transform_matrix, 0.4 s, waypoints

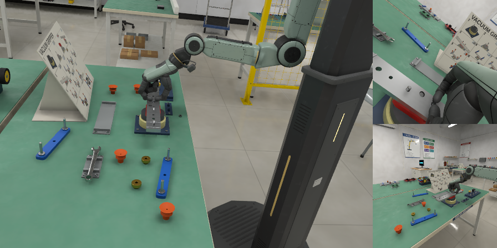R 328 414 890, 1 4 -100, 48 88 4, 0, tips 22 42 129, 24 68 131, 8 54 76, -13 51 67. Base. Camera -645 1004 1432, 69 -54 -48, -56 -82 11
matrix: -0.879 0.477 0.014 0.328 0.477 0.878 0.039 0.414 0.006 0.041 -0.999 0.890; gripper: 0.000; thumb: 0.022 0.042 0.129; index: 0.024 0.068 0.131; middle: 0.008 0.054 0.076; ring: -0.013 0.051 0.067
base: 0.000 0.000 0.000

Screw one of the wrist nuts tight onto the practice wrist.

matrix: -0.638 0.770 0.031 0.327 0.770 0.637 0.021 0.412 -0.004 0.037 -0.999 0.887; thumb: 0.023 0.053 0.124; index: 0.026 0.057 0.125
